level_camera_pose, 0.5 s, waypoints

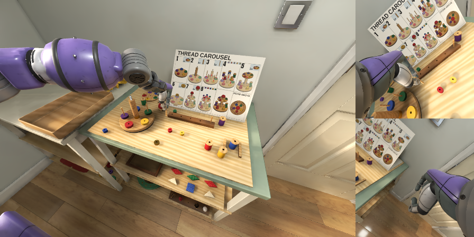R 466 205 199, 0 100 0, 17 0 99, 12, tips 17 28 106, 18 66 108, 6 43 74, -10 40 66. L -51 313 412, 0 100 0, -47 0 -88, 0, tips 15 -35 125, 17 -52 126, 6 -44 71, -10 -40 63. Base. Head 20 43. Camera 436, 0 68 73, 100 0 0
R617551300500600500517500599012t500500500i500500500m500500500r500500500 L487578353500600500453500412000t500500500i500500500m500500500r500500500 B500500500 E500500

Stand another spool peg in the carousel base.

R616551300500600500517500599012i499500500 L462579351500600500445499416000t501495499i500503500r500500501 B500501500
